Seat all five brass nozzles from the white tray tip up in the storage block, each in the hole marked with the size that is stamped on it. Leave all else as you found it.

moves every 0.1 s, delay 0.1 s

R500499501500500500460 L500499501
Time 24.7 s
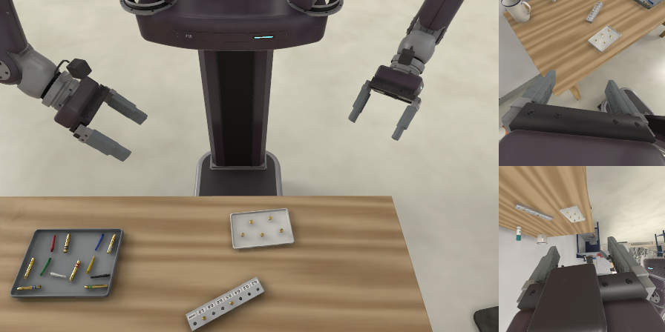C554 R445623360573567487508511599094e413520388 L569637380457565437427517567094e591530419

R503501500497497501460
R508504498491493503460
R515508494485488506462
R522512491480483509500
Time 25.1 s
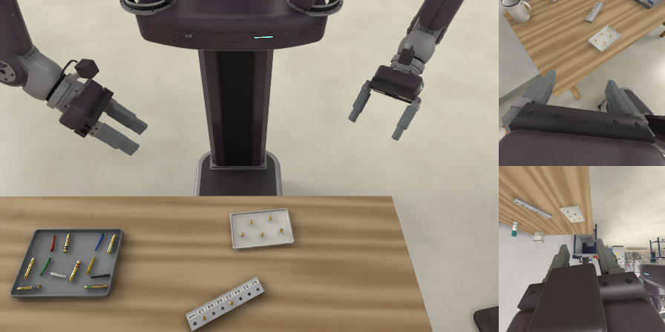C554 R449625358571569486496523597022e416521387 L569637380457565437427517567094e591530419

R529515489475478511500
R534518488473475512500
R536520487472473513500
R536521487473473514500
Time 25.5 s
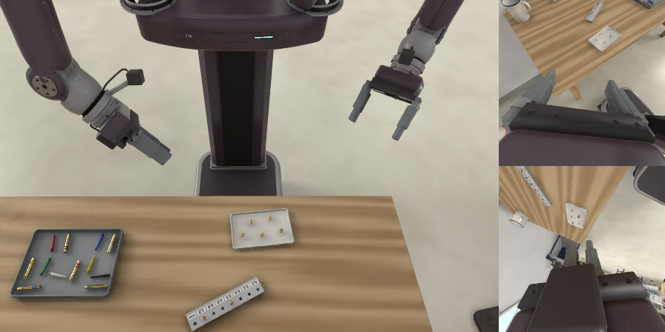C554 R464634352564575484457553573018e429524381 L569637380457565437427517567094e591530419

R536521488474472514500 L499499501
R537522489474471514500
R537523489475471515500
R536524489476470515500
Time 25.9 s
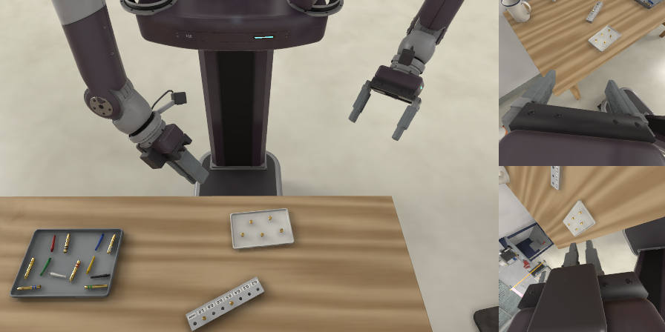C554 R481644347555581480423559523018e446531378 L569637380457565437427517567094e591530419

R535525490477469515500
R534526491478469515500
R532527492479469516500
R528529493480469516500
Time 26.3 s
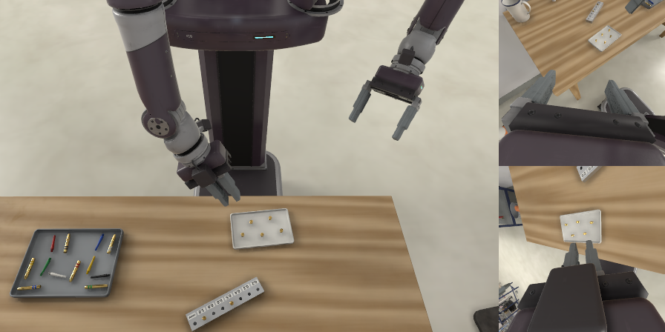C554 R496656342546586477414537466018e462542379 L569637380457565437427516567094e591530419

R522527496482469516500
R515523499484471515500e519521504
R508516500487476512500e513516505 Le501500500
R503510500491482509500
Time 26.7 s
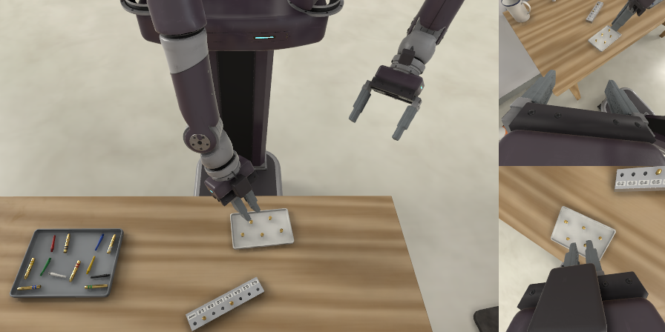C554 R504667341537589475432508427018e470552381 L569637380457565437427516567094e591530419

R501505501494489506500
hold
R499499500499499500500
hold
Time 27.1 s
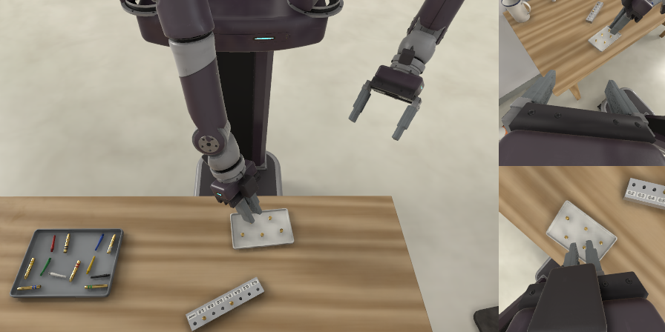C554 R504668341535590474440500420018e471553382 L569637380457565437427516567094e592530419

R499500501
hold
hold
hold
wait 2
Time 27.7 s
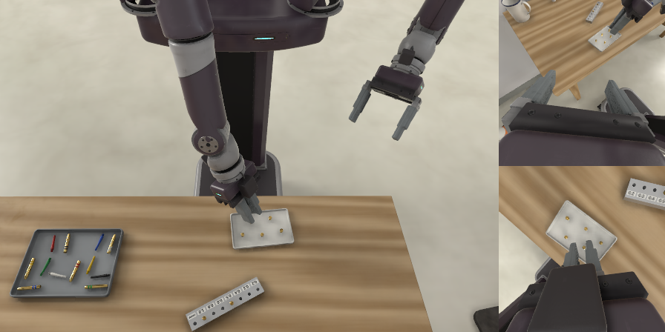C554 R504668341535590474440500420018e471554382 L569637380457565437427516567094e592530419

R498498501
hold
hold
hold
R501502500
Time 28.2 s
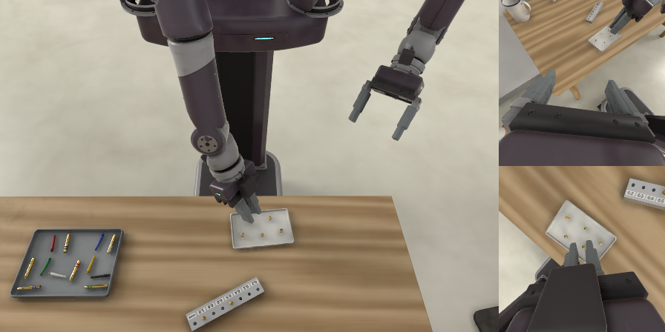C554 R504668341535590474440500420018e470553382 L569637380457565437427516567094e592530419

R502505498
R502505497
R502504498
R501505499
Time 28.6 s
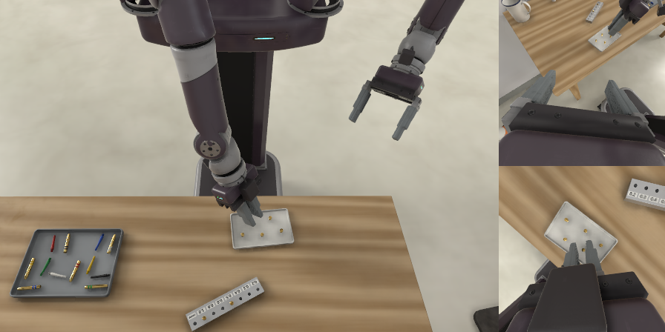C554 R505671340535590474440500420018e471556381 L569637380457565437427516567094e592530419

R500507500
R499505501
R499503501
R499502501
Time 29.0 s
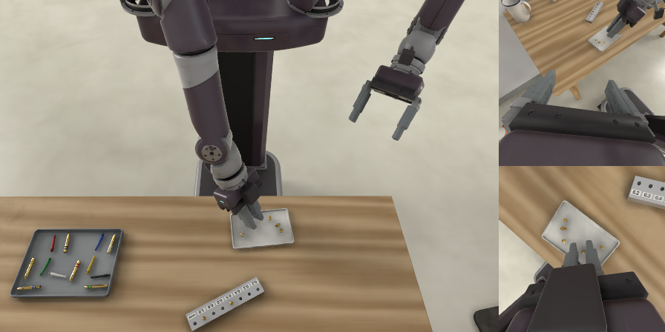C554 R505673340535590474440500420018e472559381 L569637380457565437427516567094e592530419

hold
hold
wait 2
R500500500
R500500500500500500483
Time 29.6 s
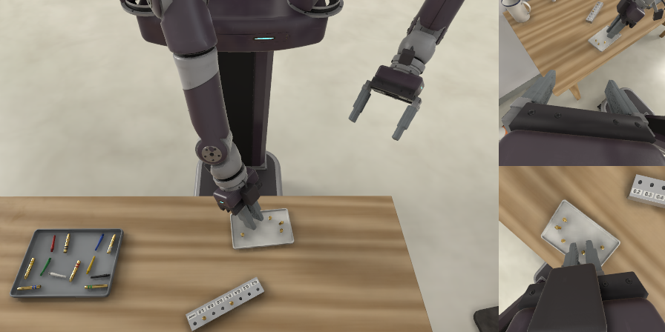C554 R506674340535590474440500420018e472559381 L569637380457565437427516567094e592530419

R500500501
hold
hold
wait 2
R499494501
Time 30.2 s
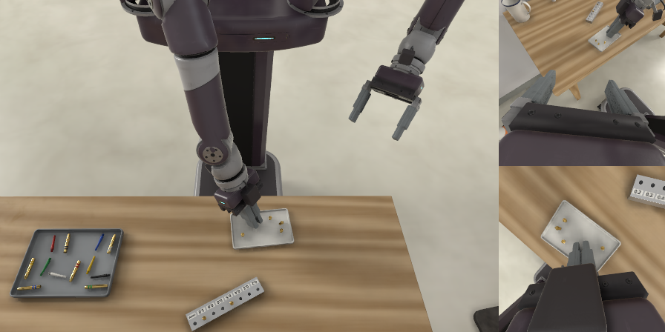C554 R506674340535590474440500420006e472559381 L569637380457565437427516567094e592530419

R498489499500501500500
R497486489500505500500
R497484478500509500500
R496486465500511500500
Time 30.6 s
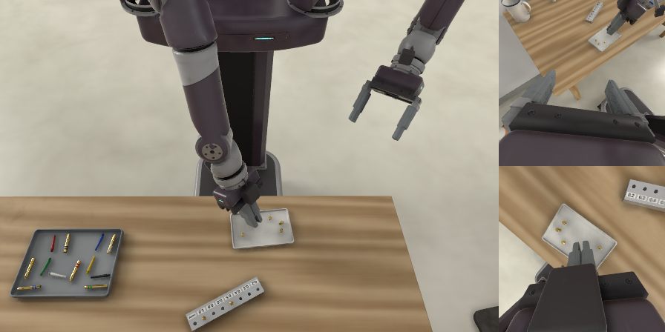C554 R505669336534590472436500423006e472555379 L569637380457565437427516567094e592530419

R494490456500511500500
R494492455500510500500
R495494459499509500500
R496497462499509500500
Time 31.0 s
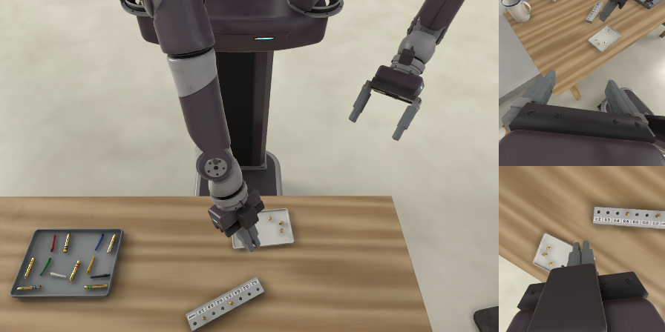C554 R503665318529590468425501434006e472555369 L569637380457565437427516567094e592530419

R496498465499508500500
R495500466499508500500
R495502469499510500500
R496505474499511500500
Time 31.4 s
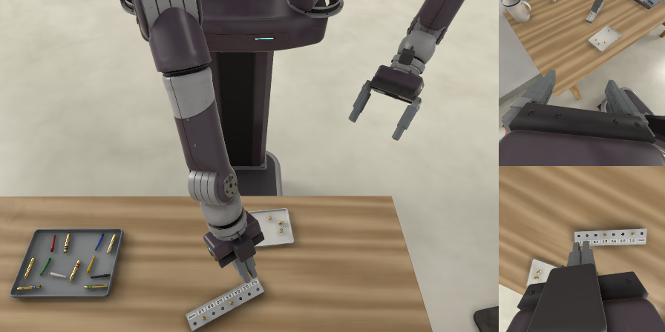C554 R502665303525590464417501444006e470563367 L569637380457565437427517567094e592530419

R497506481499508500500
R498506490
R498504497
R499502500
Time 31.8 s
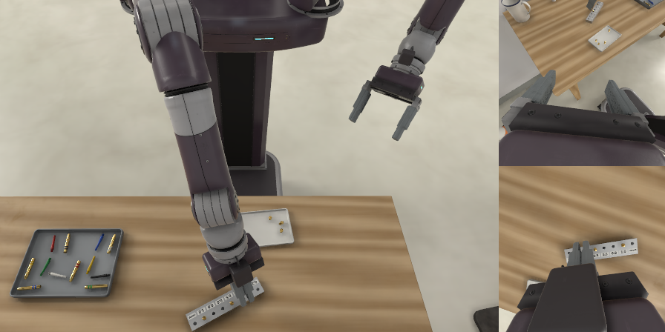C554 R501668295522590461412501452006e470570366 L569637380457565437427516567094e592530419

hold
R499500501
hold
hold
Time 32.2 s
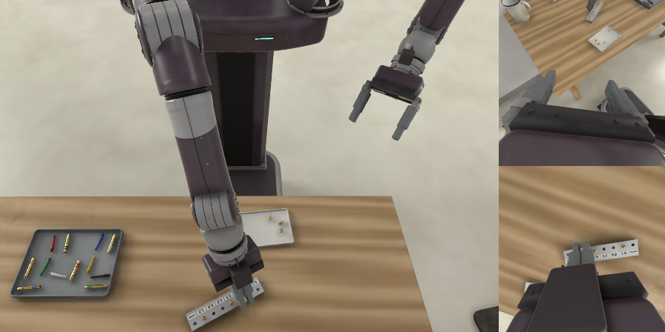C554 R501669295522590461412500452006e470571366 L569637380457565437427516567094e592530419

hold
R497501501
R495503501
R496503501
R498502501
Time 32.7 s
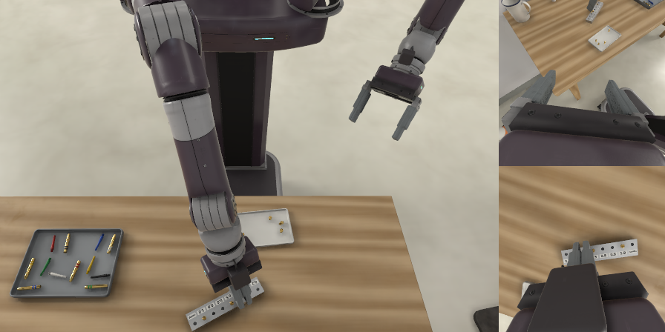C554 R500670295522590461412500452006e469572366 L569637380457565437427516567094e592530419

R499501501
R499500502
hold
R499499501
